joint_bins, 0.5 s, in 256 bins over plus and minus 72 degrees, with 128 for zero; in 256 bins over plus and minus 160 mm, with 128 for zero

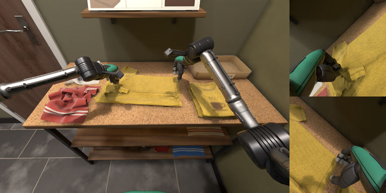R joints 55 21 -28 86 24 -83 22, 651 -167 877, -1 0 -100, 100 5 -1, 42, tips 15 18 124, 21 75 125, 4 75 125, -13 76 122, -28 77 109. L joints 84 50 -86 101 40 -50 55, 620 146 859, 19 -4 -98, -96 20 -19, 0, tips 13 -47 123, 21 -51 126, 3 -48 125, -13 -48 122, -28 -49 110. Torso joints 209. Base. Head 0 38. Camera 158 0 1257, 68 0 -74, 0 -100 0

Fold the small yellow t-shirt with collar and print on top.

128 128 128 129 128 128 128 111 128 128 128 128 128 128 128 128 128 128 128 128 128 128 128 139 106 126 84 173 141 74 1 131 105 117 127 140 122 128 134 125 128 128 128 129 127 128 127 128 128 128 128 128
